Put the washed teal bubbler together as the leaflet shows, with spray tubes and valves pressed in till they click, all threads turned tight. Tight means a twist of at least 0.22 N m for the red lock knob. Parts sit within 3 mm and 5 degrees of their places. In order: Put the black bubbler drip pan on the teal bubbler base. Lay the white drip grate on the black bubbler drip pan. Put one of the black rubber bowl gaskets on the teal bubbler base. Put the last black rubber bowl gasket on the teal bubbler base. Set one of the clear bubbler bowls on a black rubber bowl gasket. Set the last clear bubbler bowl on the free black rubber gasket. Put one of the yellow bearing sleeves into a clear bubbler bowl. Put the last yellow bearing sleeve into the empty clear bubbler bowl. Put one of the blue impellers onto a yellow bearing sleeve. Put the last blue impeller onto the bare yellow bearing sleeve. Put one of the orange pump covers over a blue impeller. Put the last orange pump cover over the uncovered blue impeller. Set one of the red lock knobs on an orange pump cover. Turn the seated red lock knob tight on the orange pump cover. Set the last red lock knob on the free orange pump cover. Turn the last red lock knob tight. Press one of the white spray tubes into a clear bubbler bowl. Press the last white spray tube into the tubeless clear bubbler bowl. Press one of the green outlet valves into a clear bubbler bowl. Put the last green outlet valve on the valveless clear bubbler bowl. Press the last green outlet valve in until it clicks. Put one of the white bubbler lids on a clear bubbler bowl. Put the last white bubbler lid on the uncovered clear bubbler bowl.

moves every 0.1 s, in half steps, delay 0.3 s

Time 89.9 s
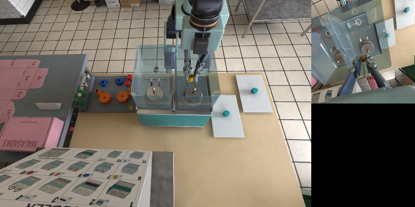C566 R524610322498599489600501490017e539511413

hold
hold
hold
R500500498
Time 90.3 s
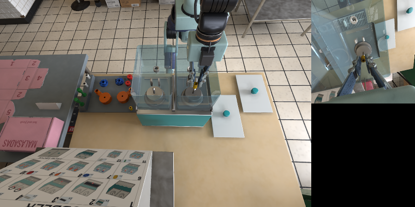C566 R528618321498599488600501495017e540512409

R502502498
R502508498
R500516498
R500524500
R500528500
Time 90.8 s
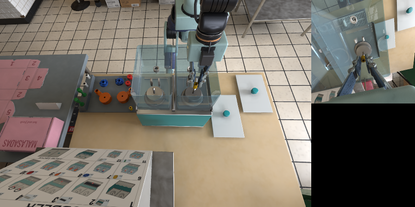C566 R528618321498599488600501495017e540512409

R500536500
R500540498
R498536500
R498522500
